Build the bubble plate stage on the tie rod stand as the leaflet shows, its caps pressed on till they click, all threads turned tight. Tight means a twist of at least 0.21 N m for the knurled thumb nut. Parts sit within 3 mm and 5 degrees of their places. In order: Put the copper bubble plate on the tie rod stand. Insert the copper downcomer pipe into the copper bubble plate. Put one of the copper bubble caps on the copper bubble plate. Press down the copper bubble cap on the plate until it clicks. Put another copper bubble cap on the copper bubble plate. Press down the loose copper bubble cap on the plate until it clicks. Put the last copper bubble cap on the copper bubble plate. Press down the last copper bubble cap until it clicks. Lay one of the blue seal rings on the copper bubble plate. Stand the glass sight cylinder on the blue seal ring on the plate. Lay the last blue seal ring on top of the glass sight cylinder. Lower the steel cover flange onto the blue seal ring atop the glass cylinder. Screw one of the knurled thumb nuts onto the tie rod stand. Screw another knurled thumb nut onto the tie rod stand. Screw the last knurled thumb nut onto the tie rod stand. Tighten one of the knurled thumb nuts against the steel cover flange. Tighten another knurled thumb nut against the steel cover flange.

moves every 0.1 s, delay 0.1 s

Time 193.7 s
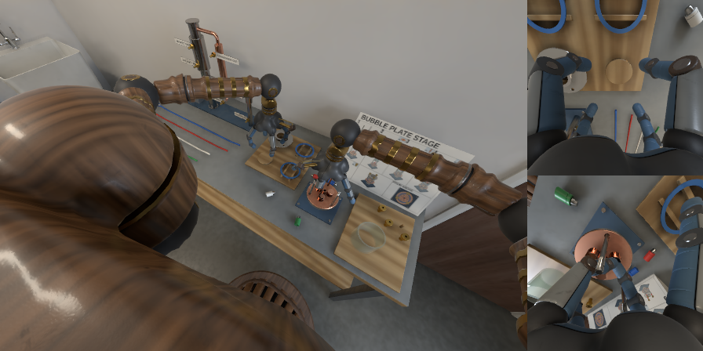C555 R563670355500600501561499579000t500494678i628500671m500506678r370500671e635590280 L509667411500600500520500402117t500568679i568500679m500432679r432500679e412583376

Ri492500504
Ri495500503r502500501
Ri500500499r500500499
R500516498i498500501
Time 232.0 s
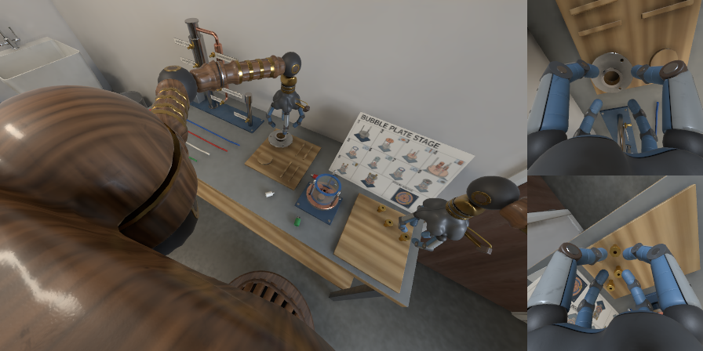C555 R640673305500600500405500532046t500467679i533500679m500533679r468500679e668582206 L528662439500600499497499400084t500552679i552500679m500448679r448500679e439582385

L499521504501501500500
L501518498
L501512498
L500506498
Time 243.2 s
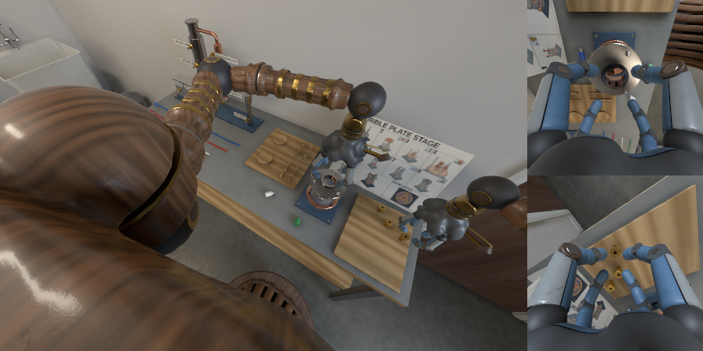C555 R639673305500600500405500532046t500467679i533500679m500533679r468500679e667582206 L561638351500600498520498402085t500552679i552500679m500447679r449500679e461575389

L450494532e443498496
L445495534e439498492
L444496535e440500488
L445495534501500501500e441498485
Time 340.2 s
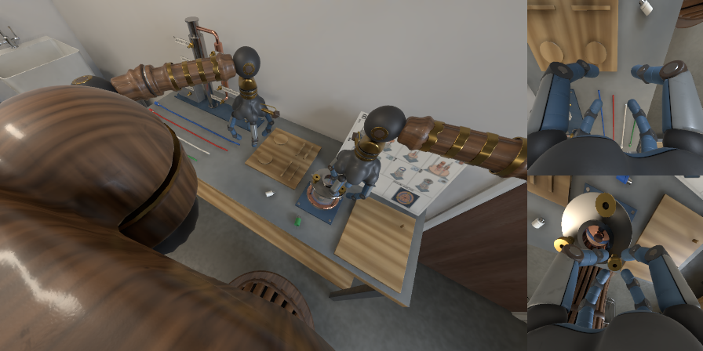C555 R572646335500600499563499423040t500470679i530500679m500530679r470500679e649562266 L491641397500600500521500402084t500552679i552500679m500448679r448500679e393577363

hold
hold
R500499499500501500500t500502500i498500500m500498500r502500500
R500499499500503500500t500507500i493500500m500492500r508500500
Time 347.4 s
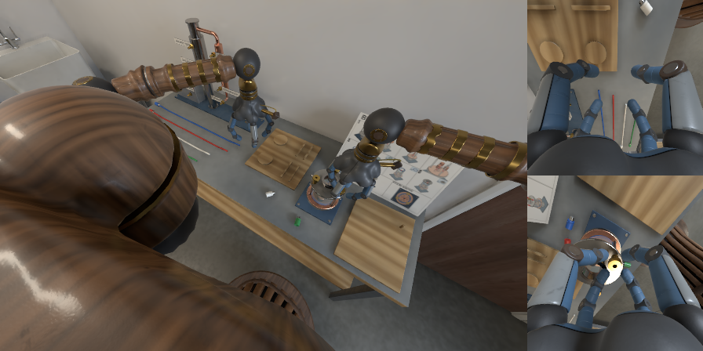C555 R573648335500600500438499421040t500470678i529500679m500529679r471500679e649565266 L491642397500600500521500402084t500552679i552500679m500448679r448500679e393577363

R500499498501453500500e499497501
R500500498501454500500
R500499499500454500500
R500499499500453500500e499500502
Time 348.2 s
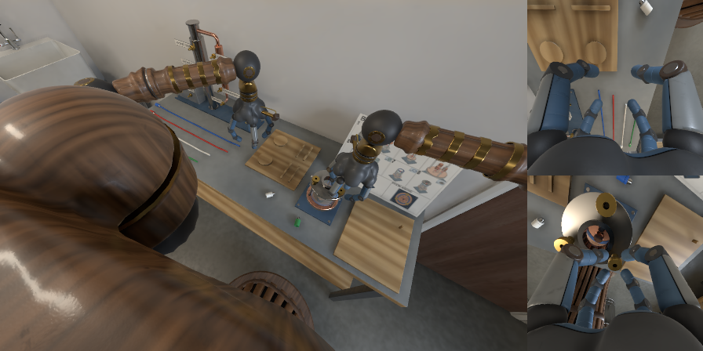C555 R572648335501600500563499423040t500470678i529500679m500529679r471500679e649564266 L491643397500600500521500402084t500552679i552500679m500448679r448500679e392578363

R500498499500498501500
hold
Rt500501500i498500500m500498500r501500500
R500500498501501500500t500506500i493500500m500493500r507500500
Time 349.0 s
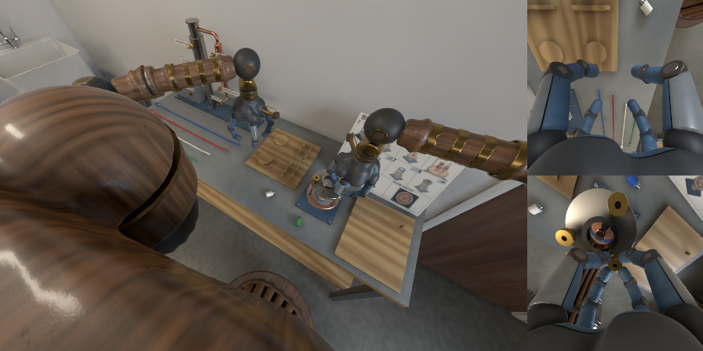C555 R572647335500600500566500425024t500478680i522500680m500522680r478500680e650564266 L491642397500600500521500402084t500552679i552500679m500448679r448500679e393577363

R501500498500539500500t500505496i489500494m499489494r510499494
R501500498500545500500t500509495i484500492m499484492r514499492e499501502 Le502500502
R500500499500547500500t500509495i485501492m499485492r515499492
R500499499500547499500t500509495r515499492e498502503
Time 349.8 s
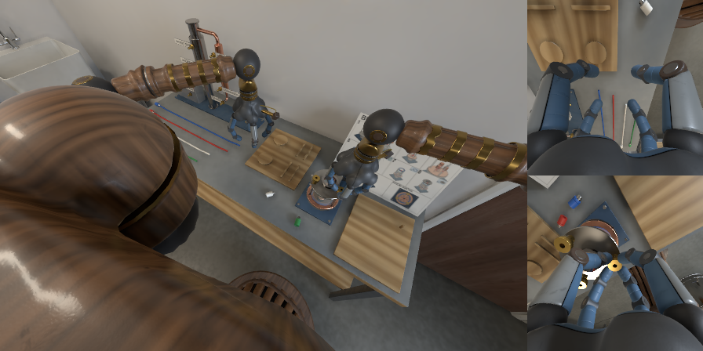C555 R572648335500600500451500413022t500479678i520500679m500520679r479501679e650565266 L491642397500600500521500402084t500552679i552500679m500448679r448500679e392577363

R501499498500547500500e499502501
R501499498500547499500
R501499499500547499500e499502502
R501499499500546500500
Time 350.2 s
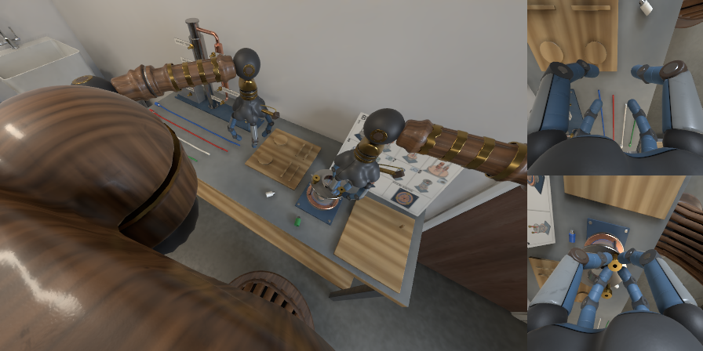C555 R572648335500600500406500467022t500479678i520500679m500520679r479501679e650566266 L491642397500600500521500402084t500552679i552500679m500448679r448500679e392577363

R501499498500546500500e499502502
R501500498500547500500i485502493r515497492
R501500498500547500500e499504501
R501500498500547500500
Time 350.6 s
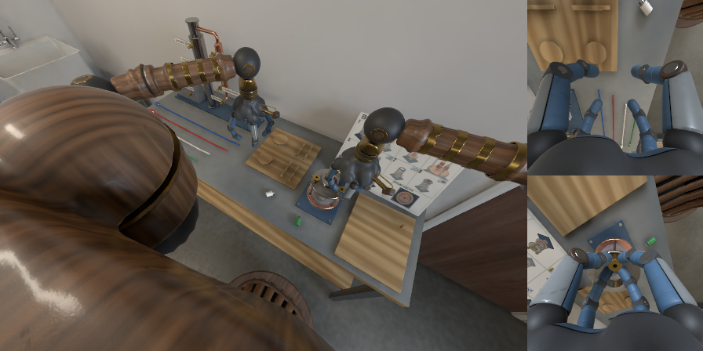C555 R572647335500600500407500538022t500479678i521500679m500520679r479501679e650566266 L491641397500600500521500402084t500552679i552500679m500448679r448500679e393577363

R501500498500547500500e499503501
R501500498500547500500 Le501503501
R501500498500547500500e499504501
R501500498500547500500
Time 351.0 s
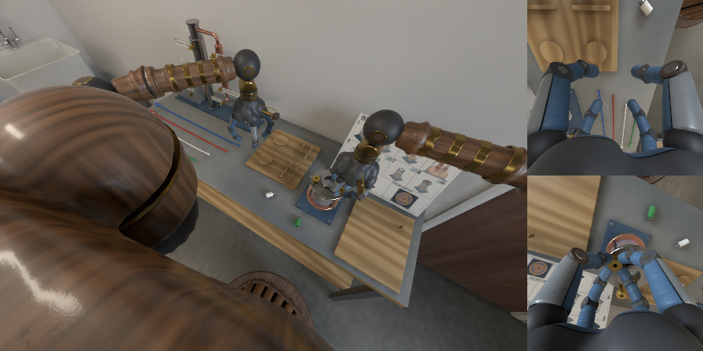C555 R572648335500600500456500590022t500479678i521500679m500520679r479500679e650568265 L491643397500600500521500402084t500552679i552500679m500448679r448500679e393577363

R501500498500547500500e498503502
R500500498500547500500
R500500498500546500500e498503503
R501500498500546500500
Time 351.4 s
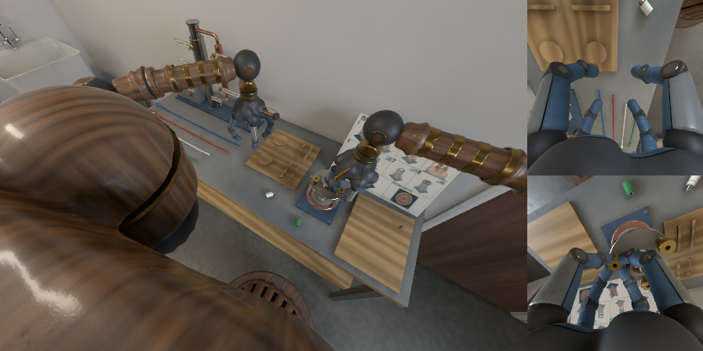C555 R572649335500600500527500596022t500479678i521500679m500520679r479500679e650571265 L491643397500600500521500402084t500552679i552500679m500448679r448500679e393578363

R500500498500547500500e499504501
R500500498500547500500
R500500498500547500500e498505502
R500500498500547500500
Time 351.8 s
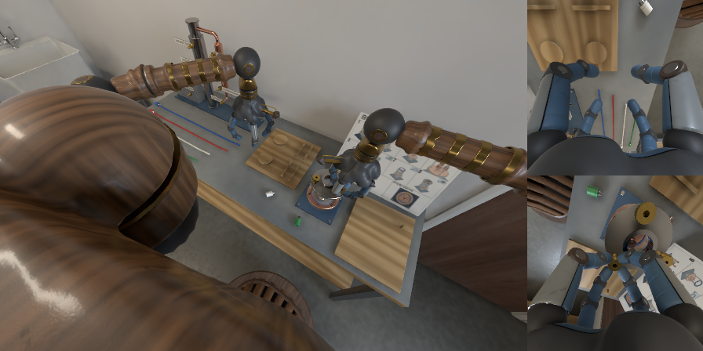C555 R572648335500600500588500547022t500479678i521500679m500520679r479500679e650571265 L491642397500600500521500402084t500552679i552500679m500448679r448500679e393577363

R500500498500547500500e499505501
R500500498500546500500
R500500498500546500500e499505501
R500500498500534500500i485501492m500486493r515499492
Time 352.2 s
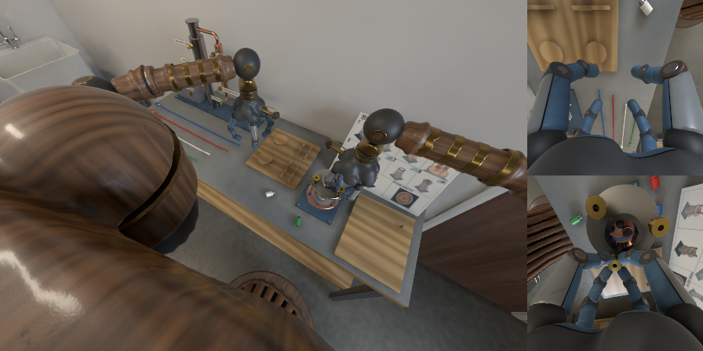C555 R572648335500600500599500485022t500479678i520500679m500520679r479500679e650573265 L491642397500600500521500402084t500552679i552500679m500448679r448500679e392577363

R500500498500515500500
hold
hold
R500500498500499500500t500506497i489501494m500490495r511499494
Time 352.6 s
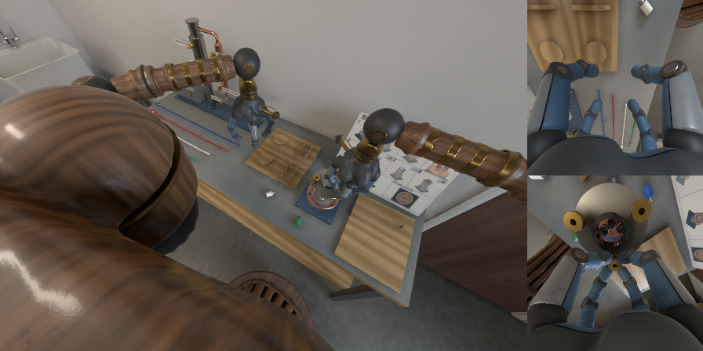C555 R573648335500600500590500456022t500479678i520500679m500520679r479500679e650574265 L491642397500600500521500402084t500552679i552500679m500448679r448500679e393577363

R500500499500497500500t500502500i497500499m500497499r503500499
R500500499500493500500t500499500i501500500m500501500r499500500
R500500498500486500500t500499500i501500500m500501500r499500500
R500500498500472500500t500498499i502500499m500502499r498500499e499496502
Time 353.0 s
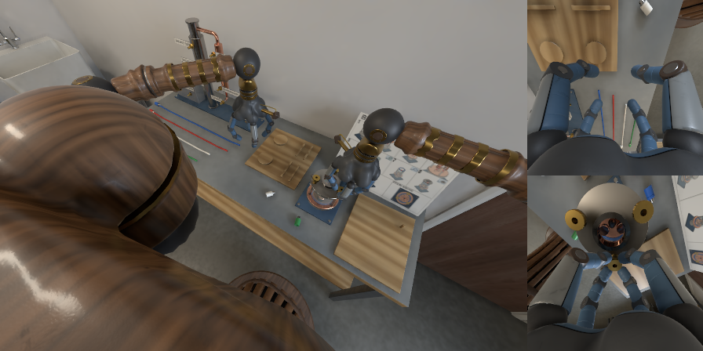C555 R573648335500600500592500460024t500478679i521500679m499521679r478500679e650574265 L491642397500600500521500402084t500552679i552500679m500448679r448500679e393577363

R500500499500459500500t500498500i502500500m500502500r498500500
R500499499500454500500t500494500i507499500m501508500r493500500e499495502
R500499498500453500500i507499500
R501499498500453500500i505500500e500497500
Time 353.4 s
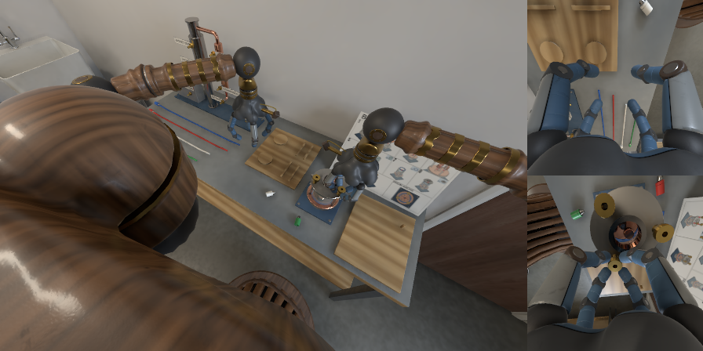C555 R572647335500600500599500515031t500474678i525500679m500525679r475499679e650571265 L491641397500600500521500402084t500552679i552500679m500448679r448500679e392577363

R501499498500454500500m500502500
R500499499500454500500e500496501
R500500499500453501500
R500498499500453500500e499495502
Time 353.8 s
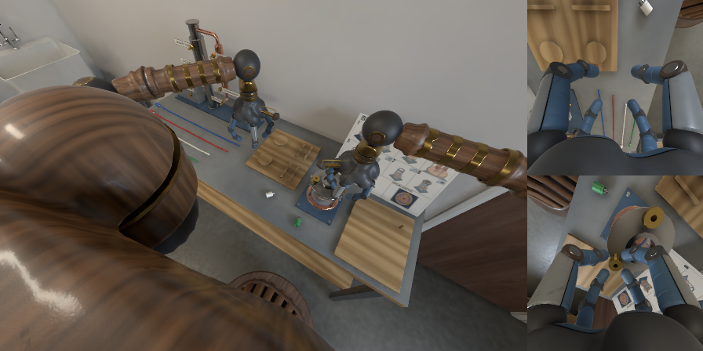C555 R572649335500600500564500576040t500470679i530500679m500530679r470499679e650571266 L491643397500600500521500402084t500552679i552500679m500448679r448500679e392578363

R500498499500453500500
R500499498500453500500e499496502
R500500498500454500500
R500499499500454500500e499498501
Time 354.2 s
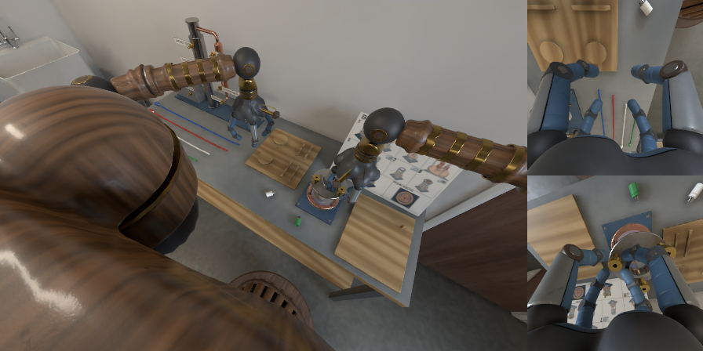C555 R572647335500600500497500600040t500470679i530500679m500530679r470499679e650567266 L491641397500600500521500402084t500552679i552500679m500448679r448500679e392577363

R500498499500453500500
R500500498500453500500e499497502
R500501498500454500500
R501498499500454500500e499498501
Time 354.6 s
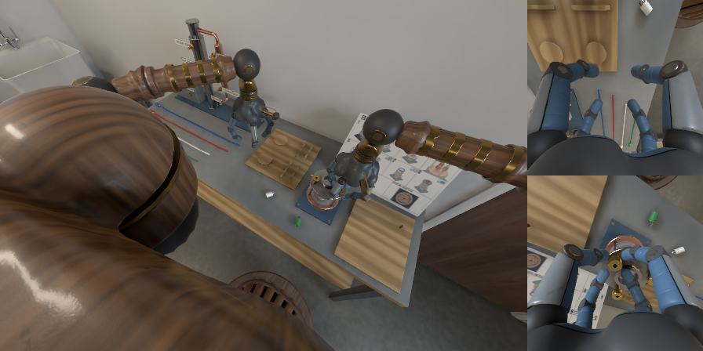C555 R572648335500600500432500573040t500470679i530500679m500530679r470499679e650567266 L491642397500600500521500402084t500552679i552500679m500448679r448500679e392577363

R501498498500453500500
R500500498500453500500e499498502
R500500498500453500500
R500499499500453500500e500498501
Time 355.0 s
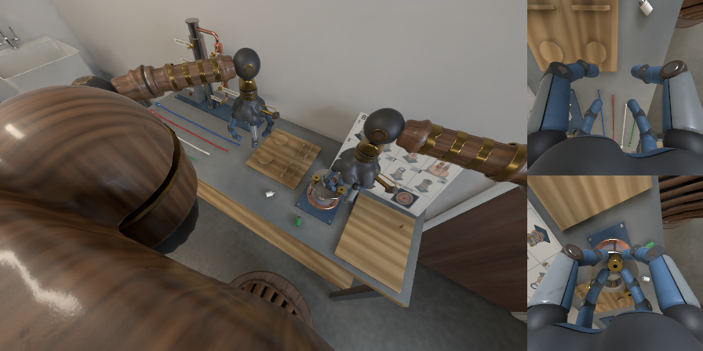C555 R572648335500600500400500500040t500470679i530500679m500530679r470499679e650566266 L491642397500600500521500402084t500552679i552500679m500448679r448500679e392577363

R500499499501454500500
R500499499501454500500e499498501
R500499498500453500500
R500499498500453500500e499499502
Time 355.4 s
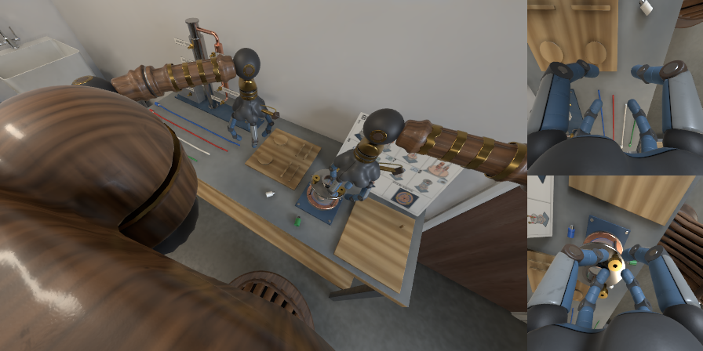C555 R572648335500600500419500441040t500470679i530500679m500530679r470499679e650565266 L491642397500600500521500402084t500552679i552500679m500448679r448500679e392577363

R500499498500454500500
R500499499500454500500e499498501 Le502500502
R500499499500453500500
R500498499500453500500e500499501
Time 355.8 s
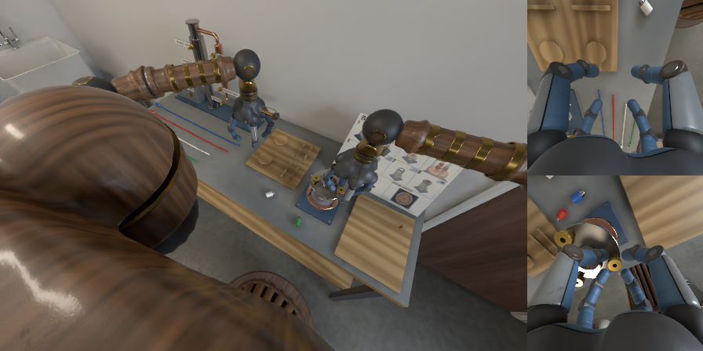C555 R572647335500600500487500401040t500470679i530500679m500530679r470499679e649564266 L491642397500600500521500402084t500552679i552500679m500448679r448500679e392576363

R500499498500453501500 Le502503501
R500500498500454501500e500499500
R501500498501455500500
R501498499501469500500
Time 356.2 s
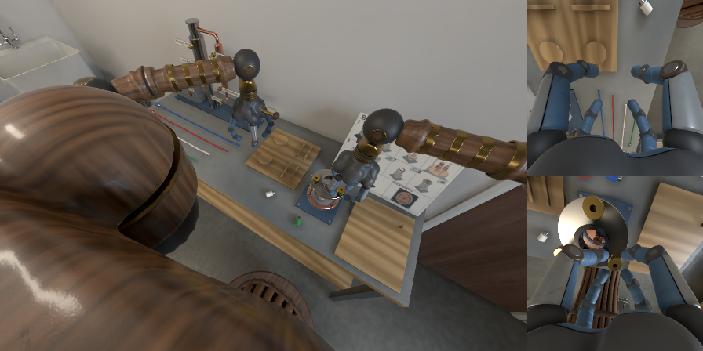C555 R572647335500600499549499413040t500470679i530500679m500530679r470499679e649563266 L491642397500600500521500402084t500552679i552500679m500448679r448500679e392577363

hold
hold
R500499499500500500500
hold
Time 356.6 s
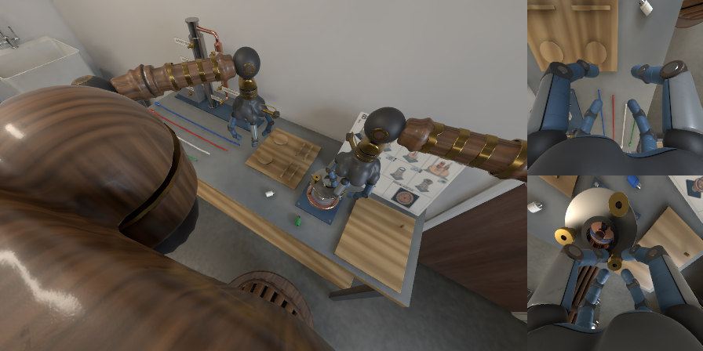C555 R573647335500600500571500429040t500470679i530500679m500530679r470499679e649563266 L491641397500600500521500402084t500552679i552500679m500448679r448500679e392577363

Rt500501500i498500500m500498500r502501500
R500500498500501500500t500507500i492500500m500493500r508501500
R500500498500502500500t500511500i488500500m500488500r512500500
R500499498500506500500t500502500i497500499m500498499r503500499e499498502
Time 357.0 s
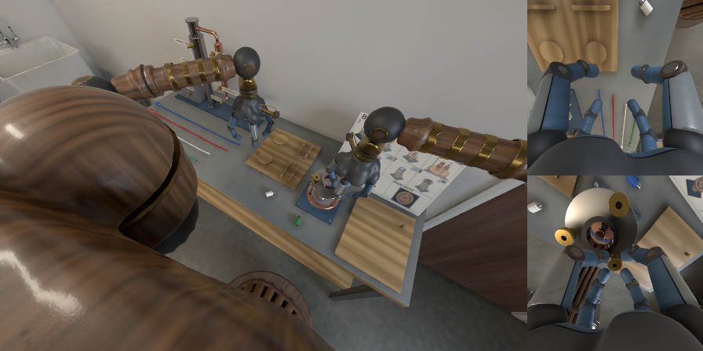C555 R573647335500600500570500428028t500477679i524500680m500524679r476500679e649563266 L491641397500600500521500402084t500552679i552500679m500448679r448500679e393577363

R500499499500512500500t500503498i493500496m500493496r507500496
R500500498501525500500t500507495i489500493m500490494r511500493
R500501498501539500500t500509495i486500492m500486493r515500492e499502501 Le501502502
R500499499500545500500i486501493
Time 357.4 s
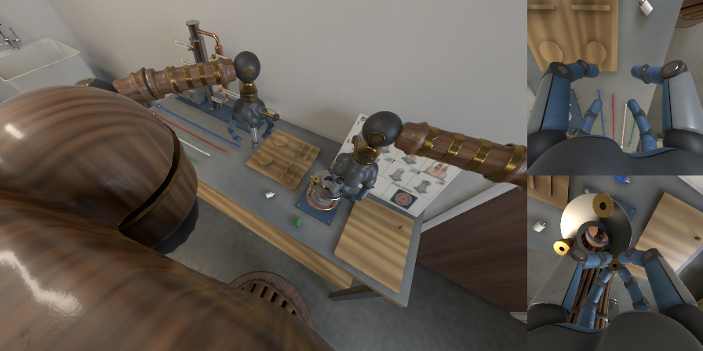C555 R572649335500600500546500411023t500478677i521499678m501521677r479501677e650565266 L491644397500600500521500402084t500552679i552500679m500448679r448500679e393578363

R500499499500547500500t500507497r512499494e499503502
R501499499500547500500 Le502505501
R501499499500547500500e500502501
R500499499500547500500r513498494
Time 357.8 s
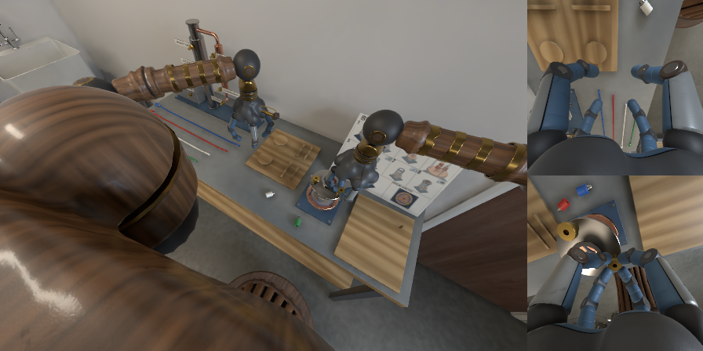C555 R572648335500600500476500403022t500479677i520499677m501520677r479501677e650565266 L491643397500600500521500402084t500552679i552500679m500448679r448500679e393577363

R500500499500547500500e499501502
R501499499500547500500
R501499499500546500500e500502503
R501500499500546500500
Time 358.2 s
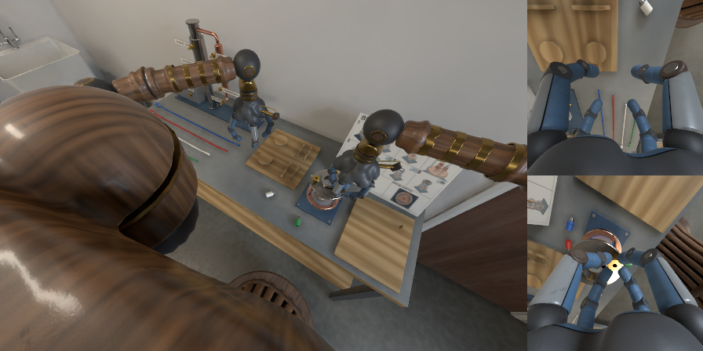C555 R572648335500600500418500443022t500479677i521499678m501521677r479501678e650566266 L491643397500600500521500402084t500552679i552500679m500448679r448500679e393578363

R501499498500547499500e499502502
R501499498500547499500
R501500499500547500500i487502493m498488494e499501502
R501500498500547500500
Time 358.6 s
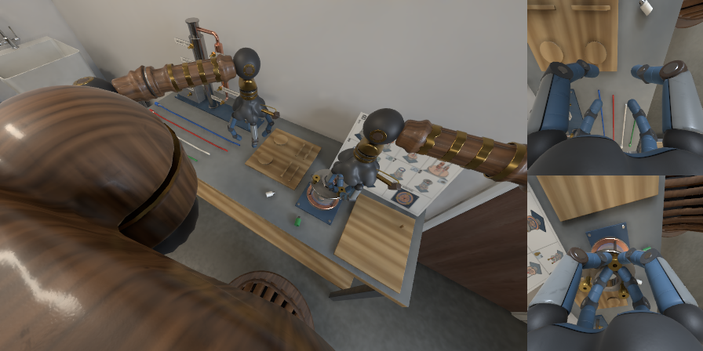C555 R572648335500600500401500512022t500479677i521499678m501520677r479501678e650566266 L491642397500600500521500402084t500552679i552500679m500448679r448500679e393578363

R501500498500547500500
R501500498500546500500e499505501
R501500498500546500500
R501500498500547500500e499503501
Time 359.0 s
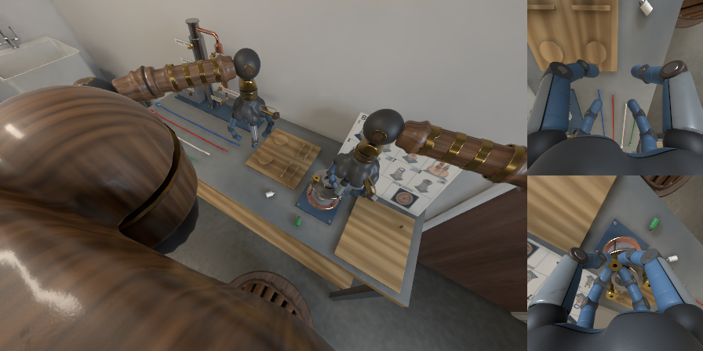C555 R572649335500600500440500580022t500479677i521500678m500521677r479501678e650569265 L491643397500600500521500402084t500552679i552500679m500448679r448500679e393578363

R501500498500547500500
R501500498500547500500e499503502
R501500498500547500500
R501499498500547500500e499505501
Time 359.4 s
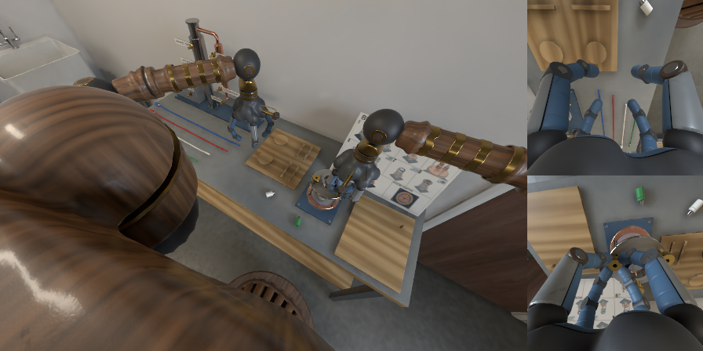C555 R573647335500600500509500600022t500479677i521500678m500521677r479500678e650568266 L491641397500600500521500402084t500552679i552500679m500448679r448500679e393577363

R501500498500547500500e499503501
R500500498500546500500
R500500498500546500500e499505501
R500500498500547500500
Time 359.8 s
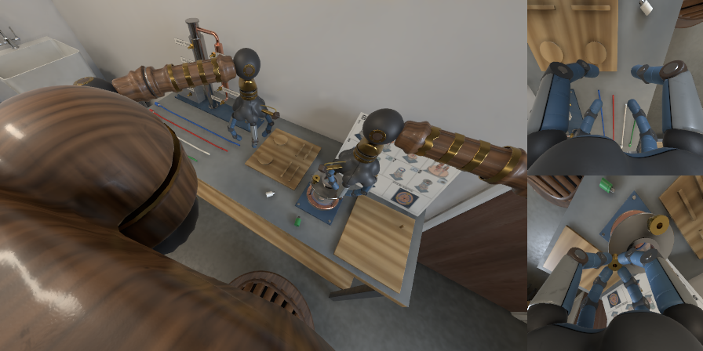C555 R572648335500600500572500569022t500479678i521500678m500520677r479500678e650571265 L491642397500600500521500402084t500552679i552500679m500448679r448500679e393578363

R500500498500547500500e500505500
R500500498501547500500
R500500498501547500500e500504500
R500500498500547500500
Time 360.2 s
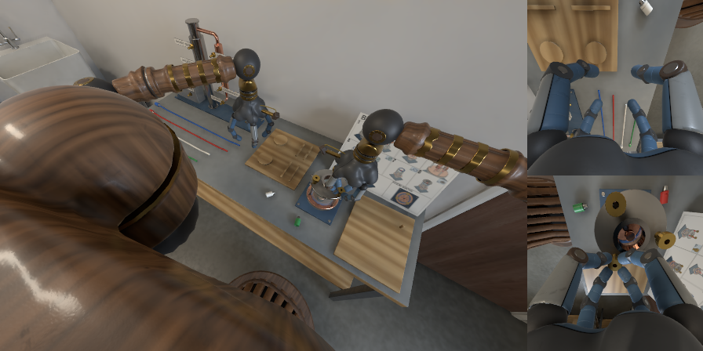C555 R572648335500600500600500503022t500479678i521500678m500520677r479500678e650572265 L491642397500600500521500402084t500552679i552500679m500448679r448500679e393578363

R500500498500546500500e499505501
R500500498500534500500
R500500498500515500500
hold
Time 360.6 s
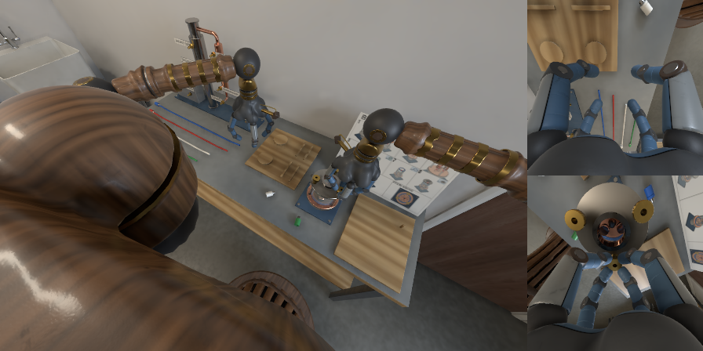C555 R572648335500600500590500456022t500479678i521500678m500520677r479500678e650574265 L491642397500600500521500402084t500552679i552500679m500448679r448500679e393578363

hold
R500500498500499500500t500505497i491502495m500492496r509499495
R500500498500497500500t500501499i497500499m500498499r503500499
R500500499500492500500t500499500i501500500m500501500r499500500
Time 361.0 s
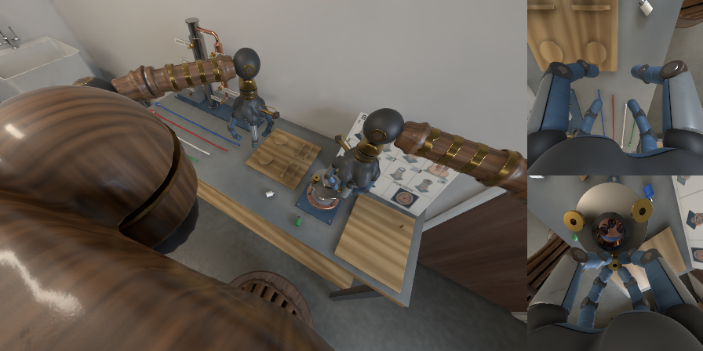C555 R572648335500600500590500457023t500478678i521500678m500521677r479500678e650574265 L491642397500600500521500402084t500552679i552500679m500448679r448500679e393578363

R500500499501486500500t500499500i501500500m500501500r499500500
R500500498501473500500t500498500i502500500m500502500r498500500e500498500
R500500498500460500500t500498500i502500500m500502500r498500500
R500499499500454500500t500495500i505499500m500505500r494500500e499495502
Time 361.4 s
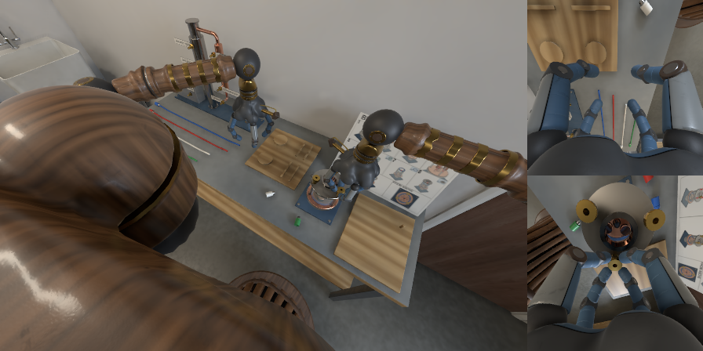C555 R572649335500600500600500496028t500476678i524500678m500523678r477500678e650573265 L491642397500600500521500402084t500552679i552500679m500448679r448500679e393578363

R500499499500454500500i505500500m500505500
R501499498500454500500t500496501i505500501m500505501e500495501
R501499498500454500500
R500499499500454500500m500502501r499500501e499495502
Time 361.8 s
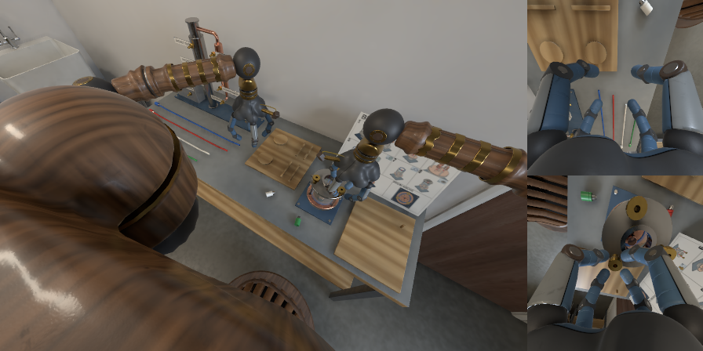C555 R573647335500600500583500556037t500471678i529500678m500528678r472500678e650570265 L491641397500600500521500402084t500552679i552500679m500448679r448500679e393577363

R500499499500454500500
R500499498500454500500
R500499498500454500500e499498501
R500499499500454500500
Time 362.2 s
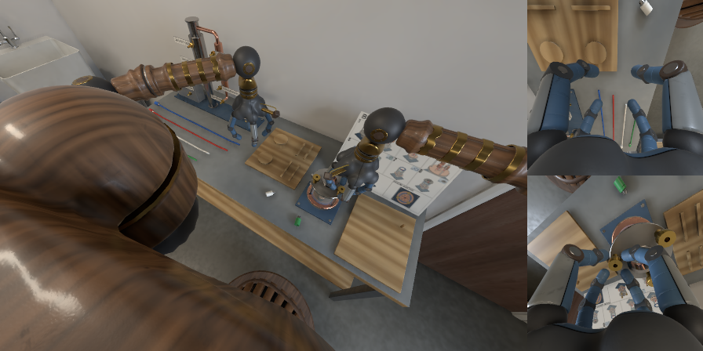C555 R572648335500600500517500598039t500470679i529500679m500529679r471500679e650569265 L491642397500600500521500402084t500552679i552500679m500448679r448500679e393578363

R500499499500454500500e499495502
R500500498500454500500
R500499499500453500500e499496502
R501499499500454500500
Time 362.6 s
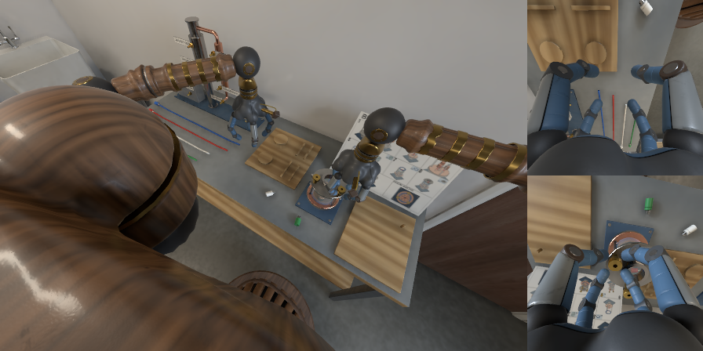C555 R572647335500600500456500590039t500470679i529500679m500529679r471500679e650567265 L491641397500600500521500402084t500552679i552500679m500448679r448500679e393577363

R501499498500454500500
R500499498500454500500e498498502
R500500498500454500500
R500500499500454500500e499497502
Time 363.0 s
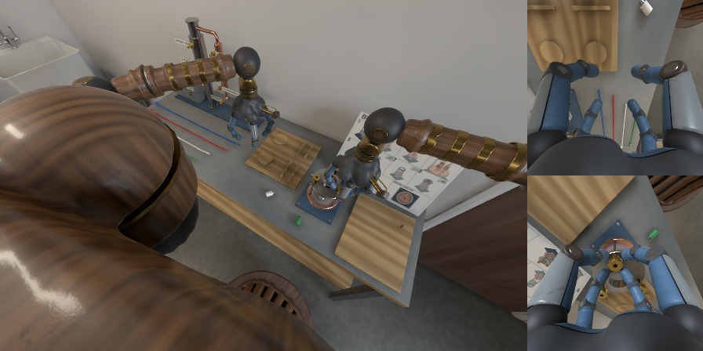C555 R572648335500600500405500530039t500470679i529500679m500529679r471500679e650566266 L491642397500600500521500402084t500552679i552500679m500448679r448500679e393578363

R500500499500454500500
R500498499501454500500e499498501
R500498498501454500500
R501499498500454500500e500499501
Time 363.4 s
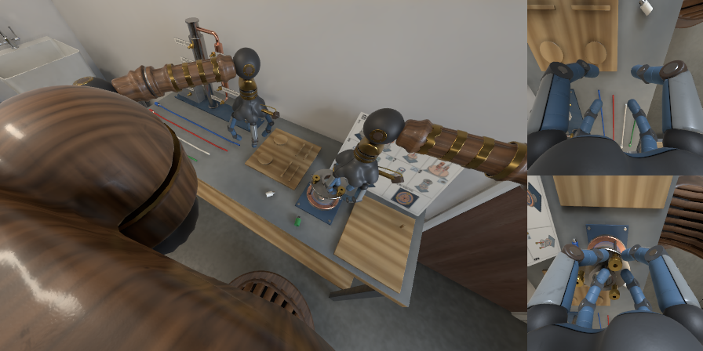C555 R572648335500600500408500461039t500470679i529500679m500529679r471500679e650565266 L491642397500600500521500402084t500552679i552500679m500448679r448500679e393578363

R500499498500454500500
R500499498500454500500e499499501
R500500499500454500500
R500499499501454500500e499498501
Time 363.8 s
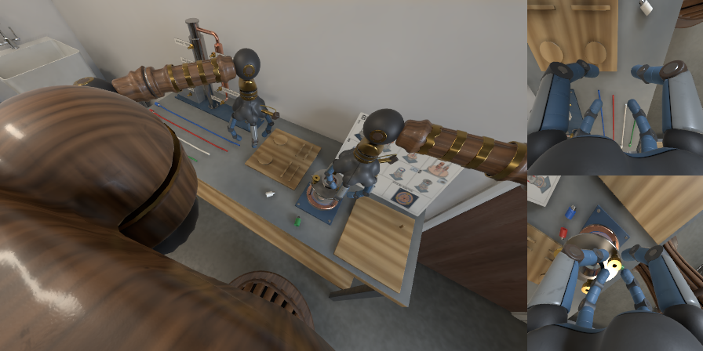C555 R573648335500600499449500414039t500470679i529500679m500529679r471500679e650565266 L491642397500600500521500402084t500552679i552500679m500448679r448500679e393578363

R500499498501454500500
R500499498500454500500e499498502
R500499499500454500500
R500500498500454500500
